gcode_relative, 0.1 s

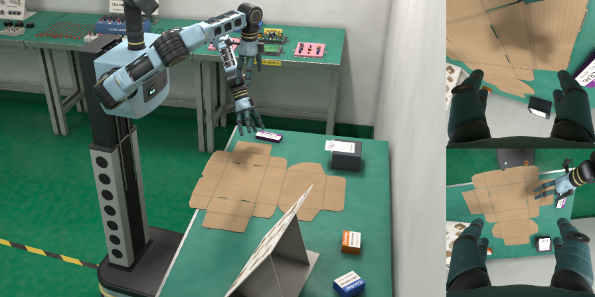R 472 54 419, 0 0 -100, 0 100 0, 112, tips 19 -66 131, 19 66 131, -19 66 131, -19 -66 131. L 439 193 109, 46 -38 -80, 14 93 -35, 112, tips 19 66 131, 19 -66 131, -19 -66 131, -19 66 131. Base. Camera 1017 -1606 1193, -31 79 -53, 94 35 -2

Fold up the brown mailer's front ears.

T2 G91 G1 X-19.8 Y6.8 Z-2.5 A3.6 B4.7 C1.6 S111.7
